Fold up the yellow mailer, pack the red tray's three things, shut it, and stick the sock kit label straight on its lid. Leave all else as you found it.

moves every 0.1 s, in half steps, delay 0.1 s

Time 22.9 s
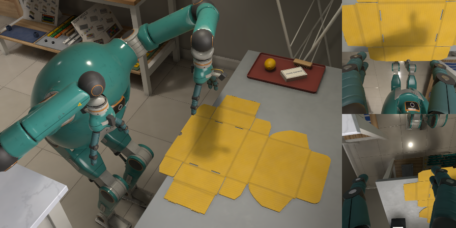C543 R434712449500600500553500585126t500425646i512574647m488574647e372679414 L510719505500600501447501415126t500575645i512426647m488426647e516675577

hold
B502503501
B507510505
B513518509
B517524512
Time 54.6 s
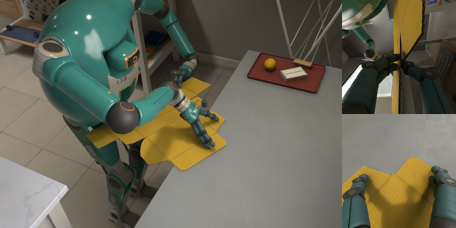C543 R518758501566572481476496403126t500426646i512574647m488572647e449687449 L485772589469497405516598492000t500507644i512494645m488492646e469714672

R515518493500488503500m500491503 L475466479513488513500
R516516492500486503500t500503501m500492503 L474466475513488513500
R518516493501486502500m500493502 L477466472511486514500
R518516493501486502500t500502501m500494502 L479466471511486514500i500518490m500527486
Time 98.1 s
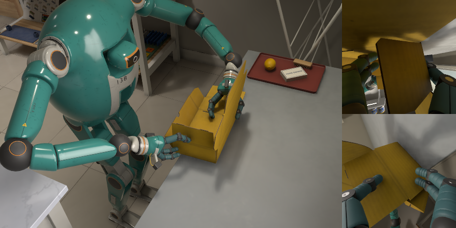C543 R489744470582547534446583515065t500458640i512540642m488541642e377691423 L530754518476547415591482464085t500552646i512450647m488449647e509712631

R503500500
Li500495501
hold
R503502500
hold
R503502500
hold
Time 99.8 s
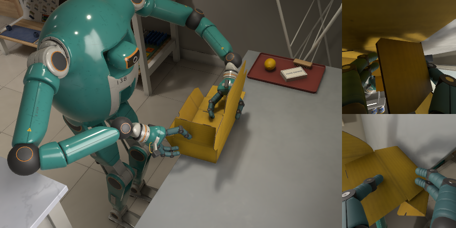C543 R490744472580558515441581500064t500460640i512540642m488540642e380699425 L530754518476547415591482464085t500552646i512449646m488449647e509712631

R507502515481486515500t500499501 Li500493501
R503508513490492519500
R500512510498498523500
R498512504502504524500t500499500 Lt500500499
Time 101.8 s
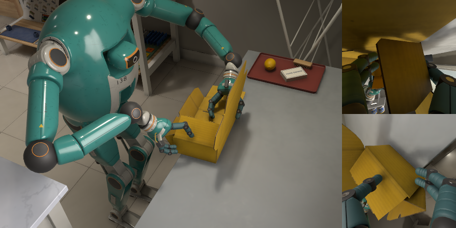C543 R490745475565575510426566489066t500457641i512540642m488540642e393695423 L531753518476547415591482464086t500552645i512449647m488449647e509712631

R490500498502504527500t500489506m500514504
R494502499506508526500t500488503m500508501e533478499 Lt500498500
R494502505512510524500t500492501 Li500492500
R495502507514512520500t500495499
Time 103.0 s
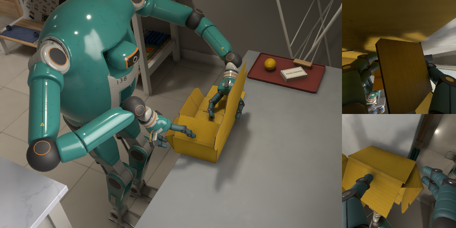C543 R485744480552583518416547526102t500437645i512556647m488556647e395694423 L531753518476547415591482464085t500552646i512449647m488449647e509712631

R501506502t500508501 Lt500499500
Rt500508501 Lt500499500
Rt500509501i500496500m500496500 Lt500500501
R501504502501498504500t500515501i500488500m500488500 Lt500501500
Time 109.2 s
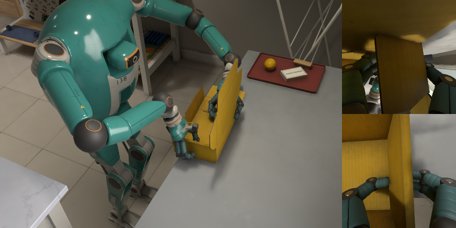C543 R499760477540590484458502409030t500474628i512521630m488522630e430686433 L530754518477547415591480464074t500548645i512458645m488454647e509713631

R504508502485500510500
hold
Ri500498500
hold
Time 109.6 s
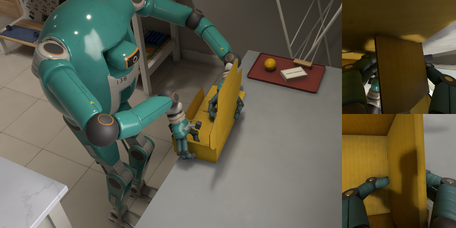C543 R499761477532590471459486410031t500474629i512522630m488522630e436686437 L530754518477547415591480464074t500548645i512458645m488454647e509713631

Rt500502499i500496498
Rt500508497i500491496m500494498
Rt500514493i500486493m500489495
Rt500513494i500486494m500489496
Rt500511496i500485494m500488496
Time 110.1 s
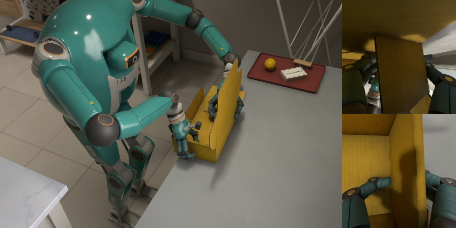C543 R499762477532590471459486410022t500480627i512520629m488519629e436686437 L530754518477547415591480464074t500548645i512458645m488454647e509713631

R505500509509498495500i500485494m500489497
R504498507519498492500t500506499i500484493m500488496
R505498506524500491500t500507498i500483492m500487495
R505498506524500488500t500509497i500484492m500487495
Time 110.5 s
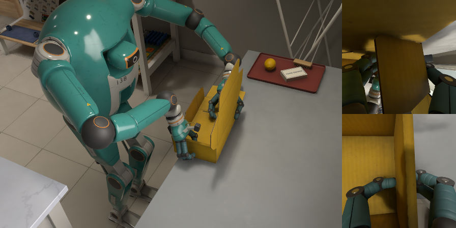C543 R499762476535591477459493409010t500487625i512514628m488514629e432686434 L530754518477547415591481464075t500548645i512458645m488454647e509713631

R505496509524498488500t500509496i500484492m500487495
R505496509524498488500t500510495i500483491m500486494
R506498508522498489500t500511494i500483491m500485493
R505498506521498491500t500512493i500483490m500484493
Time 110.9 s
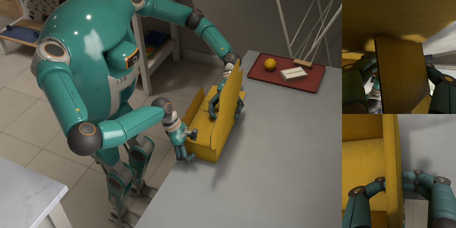C543 R498761475541591492458511410005t500489627i512511629m488512629e423687429 L530754518477547415591481464075t500548645i512458645m488454647e509713631

R504498505521500491500t500512492
R504500505521500491500t500513491m500484492
R503500503519500492500t500514490
R503500500518500490500
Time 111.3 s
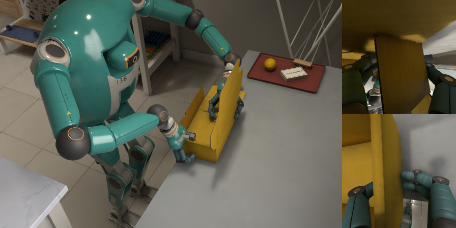C543 R498761475547588504460525412006t500487629i512509629m488512630e416687426 L530754518477547415591481464075t500548645i512458645m488454647e509713631

hold
R504500502507502496500t500516487
hold
hold
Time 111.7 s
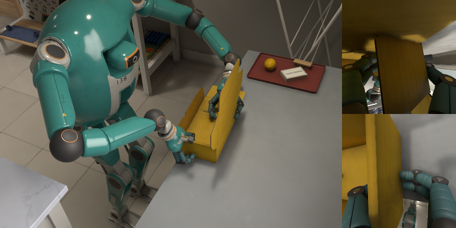C543 R498760475549586509461532413007t500486630i512509629m488511630e413687425 L530754518477547415591481464075t500548645i512458645m488454647e509713631

R503504503493502504500t500513489i500488492m500488494
R504506502479502509500t500510492i500491494m500490496
R503506500475500510500t500507494i500493496m500493498e544496516
R502508499473500512500t500506496i500494497m500495499
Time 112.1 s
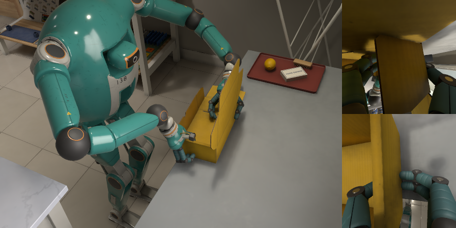C543 R498761475545589499460520411006t500486628i512509629m488510630e417687427 L530754518477547415591481464075t500548645i512458645m488454647e509713631

R502510499472502513500t500504497i500495497m500497499
R500512497472502513500t500503498i500496498m500499500
R500516497480500511500t500502499
R500520497489500506500t500502500m500500501
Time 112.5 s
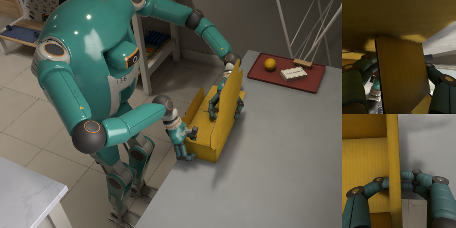C543 R498761475538591480459498409005t500486627i512508628m488509630e427687431 L530754518477547415591481464075t500548645i512458645m488454647e509713631

Ri500497499
R500518497497502503500i500499501m500498499
Rt500502500
hold
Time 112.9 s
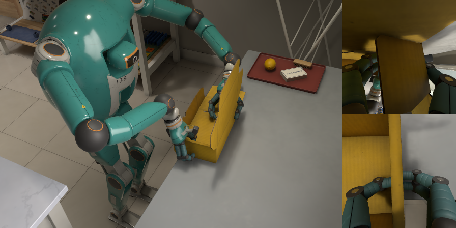C543 R498762474536591479459495409006t500486627i512509629m488509630e429687433 L530754518477547415591481464075t500549645i512458645m488454647e509713631

Rm500499499
Rt500504499i500497499m500498498
Rt500509495i500493496m500493495
Rt500515491i500488493m500488492
Rt500516490i500487492m500488492
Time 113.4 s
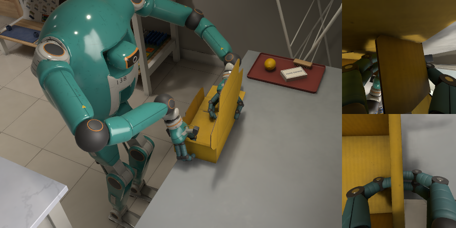C543 R498762475536591480459495409005t500486628i512508629m488508629e429687433 L530754518477547415591481464075t500549645i512458645m488454647e509713631

Rt500517489i500486492m500487492
Rm500486492
hold
Rt500516490i500487493m500487493
R502520496t500513493i500489495m500490495
R502526496t500510495i500492496m500493496
R502532496t500508497i500494497m500494497
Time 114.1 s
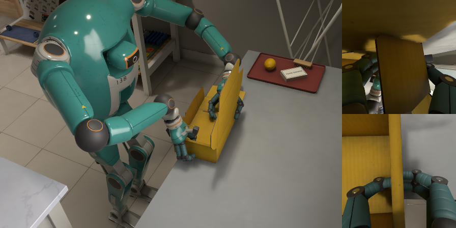C543 R498762475536591480459496409004t500487628i512508630m488508630e429687433 L530754518477547415591480464075t500549645i512458645m488454647e509713631

R502536496t500506498i500495498m500495498
Rt500505498m500496498
Rt500505499i500496499
Rt500504499m500497499
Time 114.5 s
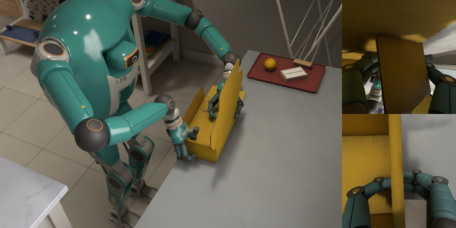C543 R498762475536591480459496409005t500487628i512508629m488508629e429687433 L530754518477547415591480464075t500549645i512459645m488454647e509713631

hold
Ri500497499
Rt500505499i500495499m500496499
R502530496t500511495i500491496m500491496
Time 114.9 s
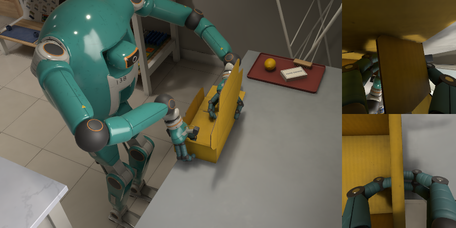C543 R498762475535591480459496409005t500487628i512509630m488508629e429687433 L530754518477547415591480464075t500549645i512459645m488454647e509713631

R502526496t500516490i500486492m500486492
R502522496t500517489i500485491
R502518496m500485491
R502516496
L501530504
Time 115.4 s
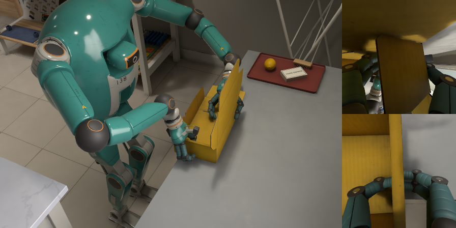C543 R498762475535591480459496409004t500487628i512508630m488508630e429687433 L530754518477547415591481464075t500549645i512459645m488454647e509713631

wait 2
R502522496t500515491i500487493m500488493
R502528496t500511494i500490495m500491495
R502534496t500509495i500492496m500493496
R502538496t500507497i500493497m500494497
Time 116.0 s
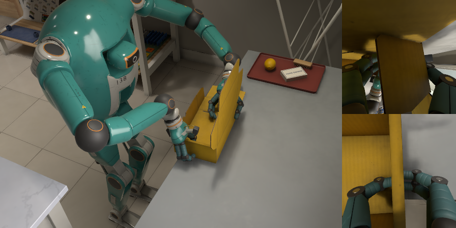C543 R498762475536591479459496409004t500487628i512508630m488508630e429687433 L530754518477547415591480464075t500549645i512458645m488454647e509713631

Rt500506498i500494498m500495498
R501538494t500505498i500495498
Rm500496499
Rt500504499i500496499
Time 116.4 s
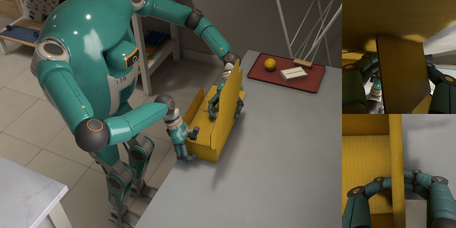C543 R498762475535591480459496409004t500487628i512509630m488508629e429687433 L530754518477547415591480464075t500549645i512459645m488454647e509713631

R501534494t500503499i500497499m500497499
R501518494t500501500i500499500m500499500
R502500496t500499500i500501500m500501500
R502496496t500498500i500502500m500502500
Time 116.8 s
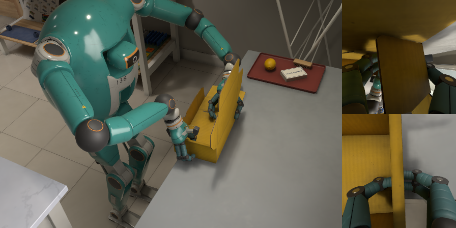C543 R498762475535592479459495409006t500486628i512509630m488508630e429687433 L530754518476547415591481464075t500549645i512459645m488454647e509713631

Rt500497500i500503500m500503500
Rt500496500i500504500m500504500
Rt500493500i500509500m500509500
Rt500493500
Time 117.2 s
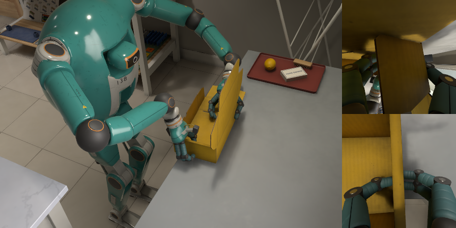C543 R498761474536591477458494409014t500482629i512513630m488512630e429687433 L530754518477547415591480464075t500548645i512458645m488454647e509713631

Rt500497501m500506501
Rt500501501m500503501
hold
hold
hold
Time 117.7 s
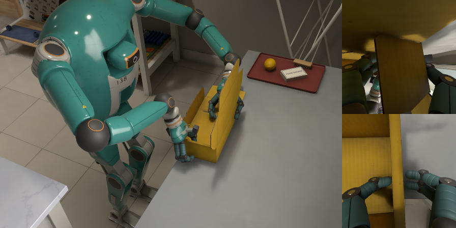C543 R498761474536591477458494409024t500479630i512520630m488519630e429687433 L530754518477547415591480464075t500548645i512458645m488454647e509713631

R500506500
hold
R500506500
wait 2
R502504499t500505500i500496500m500496500 Lt500499500i500495501m500499500
Rt500506500m500495500 Lt500506502i500489503m500493502
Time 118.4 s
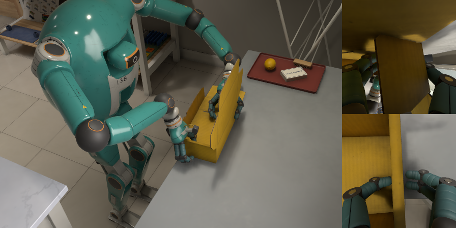C543 R498762474536591477458494409024t500479630i512520630m488519630e429687433 L530754518477547415591480464075t500548645i512458645m488454647e509713631

Ri500495500m500495500 Lt500518502i500482503m500484502
Rt500499499i500495500m500495500 Lt500525500i500470502m500480501
Rt500498499i500495500m500495500 Lt500517499m500480498
Ri500495500m500495500 Lt500510498i500467497
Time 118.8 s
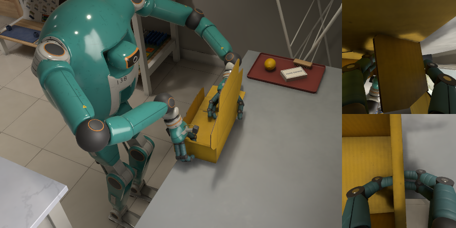C543 R498762474536591477458494409014t500483630i512514630m488514631e429687433 L531753518477547415591480464100t500565647i512456649m488439649e509712632

Rt500499500i500495500m500495500 Lt500505498i500464492
Ri500495500m500495500 Lt500503499i500457487
Ri500495500m500495500 Lt500501500i500453484
Rt500502500i500500501m500498500 Li500450481m500499500
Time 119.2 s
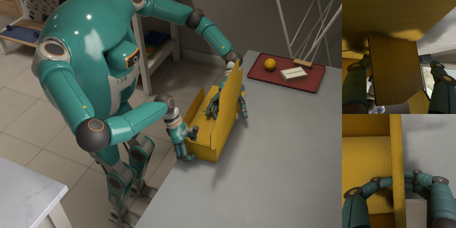C543 R498762474536591477458494409010t500481629i512509630m488508631e429687433 L532753518477547415591480465119t500575645i512452652m488427647e509712631

Rt500507498i500497498m500497498 Li500453479
Rt500513493i500492494m500492494 Li500458478
Rt500518488i500487490m500487490 Li500457477
Rt500517489i500487491m500486490 Li500461477
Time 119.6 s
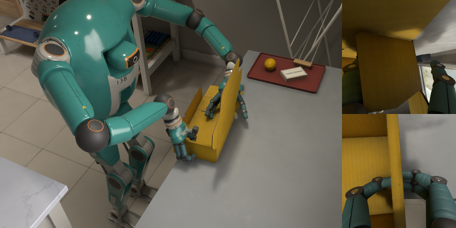C543 R497762474536591478458494409005t500485629i512507630m488506630e429687433 L532752517477546414592481465126t500575646i512434649m488426646e509712631

Rt500518488i500485491m500484490 L486538509
L488522510
L494500515i500481484
Rt500518488 L510482534505500491500i500488490
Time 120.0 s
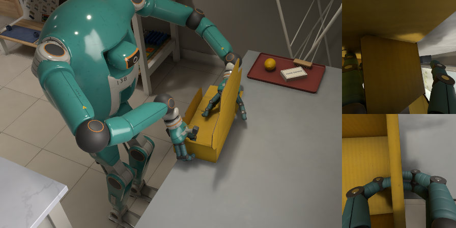C543 R498762474536591478458494409004t500485629i512506630m488506630e429687433 L531754517477548415592483465126t500575646i512407637m488426646e510712631

L520468553509496495500i500496496
L524466563513498500500i500517512
L521470566513502503500i500523515
L518470566509504505500i500524514
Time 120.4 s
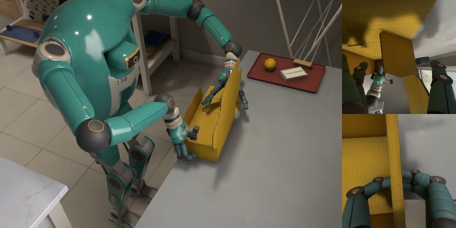C543 R498761474536591478458494409004t500485629i512506630m488506630e429687433 L534748528479554419592483465126t500575646i512402633m488426646e511704640

L511472566509506508500
L499478568509506508500
L488488567509506508500
L472504557508506509500
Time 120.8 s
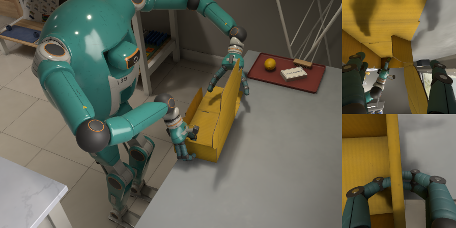C543 R498762474536591478458494409004t500485629i512506630m488506630e429687433 L536741542474559424591489461126t500575646i512424646m488426646e510695648

L459520542506506508500i500501500
L456530518505504509500
L458536496504502507500
L467540475502500506500
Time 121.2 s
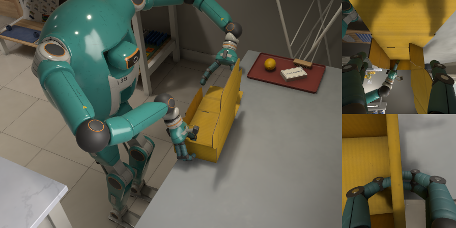C543 R498762474536591478458494409004t500485629i512506630m488506630e429687433 L528744552468561428590497457126t500575646i512426647m488426646e506692654

L475536466499498506500
L487522475
hold
hold
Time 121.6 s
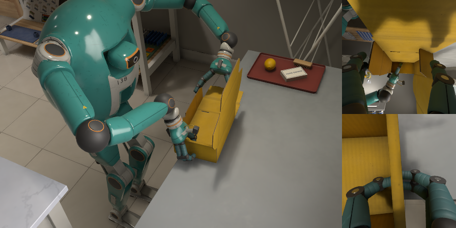C543 R498762474536591478458494409004t500485629i512506630m488506630e429687433 L522750546466560428591500457126t500575646i512426646m488426646e506697651

hold
hold
hold
R498502501
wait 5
L497500500
hold
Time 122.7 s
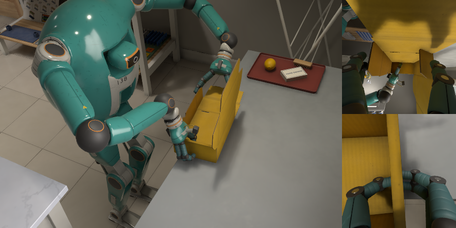C543 R498762474536591478458494409004t500485629i512506630m488506630e429687433 L522750546466560428591500458126t500575646i512426646m488426646e506697651

L500502500
hold
hold
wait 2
L505500491t500492500i500509500m500509500
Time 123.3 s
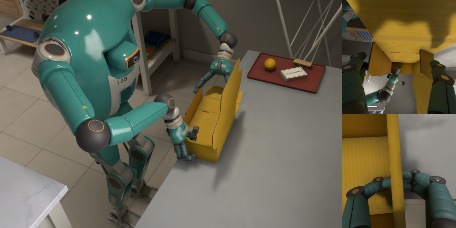C543 R498762474536591478458494409004t500485629i512506630m488506630e429687433 L522750546466560428591500458126t500575646i512426646m488426646e506698651

L512500483500498500500t500488500i500512500m500512500
L513502479500496500500t500489500i500511500m500511500
L515504480t500491499i500511500m500503500
L515502480500498500500t500493499i500504500m500497500
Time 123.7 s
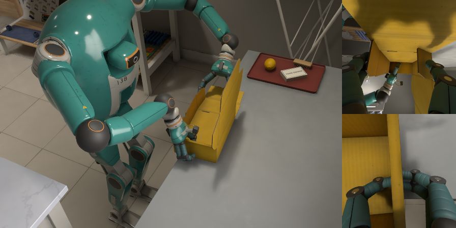C543 R498762474535591478458494409004t500485629i512506630m488506630e429687433 L524750543467560427591500459110t500564646i512438647m488436646e508699649

L512500480500496500500t500494500i500499500
L506500482t500502501i500502501m500504501
L499500483t500494502i500513501m500515502
L494500484t500480502i500524501m500526503
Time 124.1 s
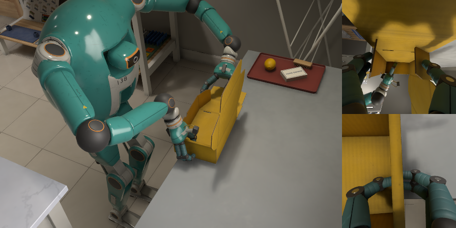C543 R498762474535591477458494410004t500485629i512507630m488506630e429687433 L526751539468560427592500460105t500558646i512439647m488433646e509700645

L494500484t500468500i500529500m500531502
L492500481t500476499i500519499m500524501
L491502476t500484495i500514497m500521497
R500502503500496500500 L486502467t500497497i500499499m500512498
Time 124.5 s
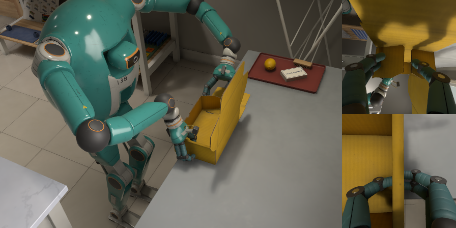C543 R498762474535591477457494410004t500486629i512507630m488506631e429687433 L525750536468560427592500460054t500532647i512467647m488455649e510700643

L483500460t500508499i500490501m500500499
L480500457t500515502i500485502m500490501
L480500454t500516502i500487501m500488501
R500502503 L479500453500500500500t500514501i500490500m500489500
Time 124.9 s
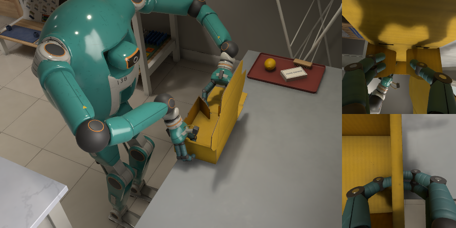C543 R498762474535591477458494409004t500486629i512507630m488506631e429687433 L522751528468560426592500460055t500534645i512462647m488463647e512702639

L479500453t500511500i500492500m500491500
L480500457t500508499i500494499m500493499
L484500464t500506499i500496499m500494499
L491500479i500497499
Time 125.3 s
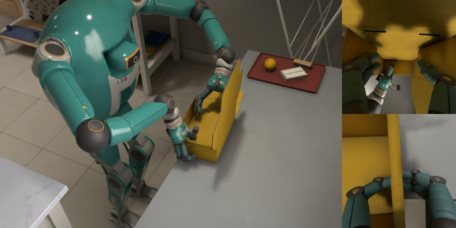C543 R498762474535591478459494409004t500486629i512506630m488506631e429687433 L518751518468560426592500460079t500548646i512451647m488452647e514703631

Lt500503500
Lt500503500i500498500m500497500
hold
hold
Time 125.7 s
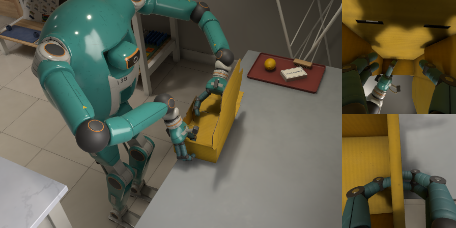C543 R498762474535591478459494409004t500486629i512506630m488506631e429687433 L516751516468560426592500460086t500552646i512448647m488449647e515704629

L512502527t500494500i500508497m500508499
Rt500518486i500485491 L525502555t500486500i500519494m500515499
L530500568t500474497i500525492m500522497
L531500573t500467493i500527492m500526496
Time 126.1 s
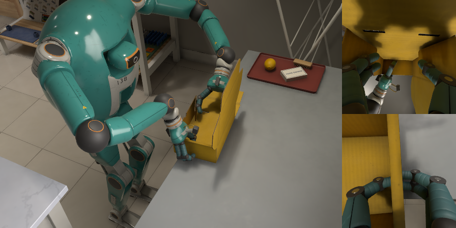C543 R498762474536591478459494409004t500486629i512506630m488506631e429687433 L519751521469560426592500461072t500546646i512456644m488456646e514703634

L531500573502498499500t500472492i500520494m500521495
L528500568503496497500t500487496i500508498m500510495
L517500543503496497500t500524500i500480504m500482498
hold
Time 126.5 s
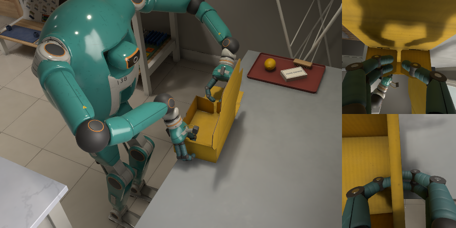C543 R498762474536591478459494409004t500486629i512506630m488506631e429687433 L526751537470561427592499462014t500513639i512482636m488482641e510699645

hold
hold
hold
R500500500500500500500 L500500500
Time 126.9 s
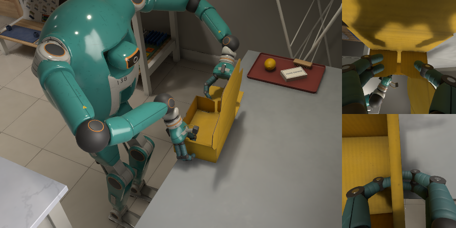C543 R498762474536591478459494409004t500486629i512506630m488506631e429687433 L526751539471562427593499463062t500540640i512461641m488461641e510699646

hold
hold
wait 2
R502500499
R503498500
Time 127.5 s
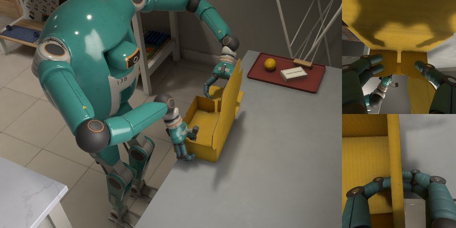C543 R498762474536591478459494409004t500486629i512506630m488506631e429687432 L526751539471562427593499463063t500541640i512460641m488461641e510699646

R503498500
hold
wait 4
R502498499
hold
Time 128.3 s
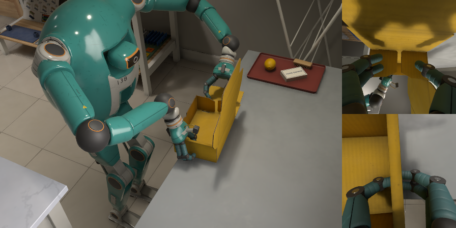C543 R498761474535591478459494409004t500486629i512506630m488506631e429687433 L526751539471562427593499463063t500541640i512460641m488461641e510699646

hold
hold
R494500502497506500500 L510498525505500491500
R491500505497510500500 L518496553513496481500
R491500508500512500500 L506498567519484476500
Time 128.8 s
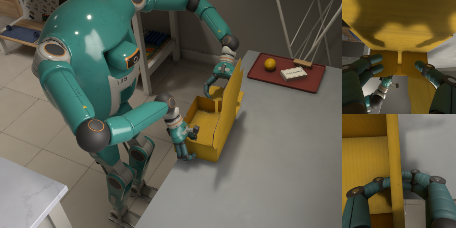C543 R498761474535591477457494410004t500486629i512506630m488506631e430687433 L527751541473564428593497463063t500541640i512460641m488461641e509697647

R492500506500512500500 L488504570520474473500
L484510565514472473500
L487516557508474475500
L492524553505474475500e460494543
